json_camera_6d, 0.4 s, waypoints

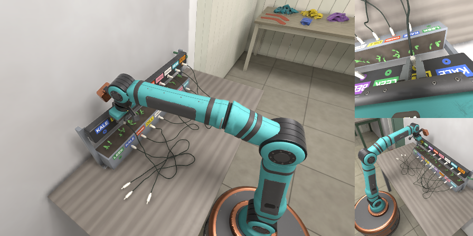R -251 14 824, -26 54 80, -52 62 -58, 12. Camera 833, -2 -69 -72
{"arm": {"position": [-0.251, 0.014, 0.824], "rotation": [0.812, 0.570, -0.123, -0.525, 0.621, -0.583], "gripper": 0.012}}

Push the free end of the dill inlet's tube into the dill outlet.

{"arm": {"position": [-0.265, 0.008, 0.831], "rotation": [0.812, 0.570, -0.124, -0.525, 0.620, -0.583], "gripper": 0.000}}
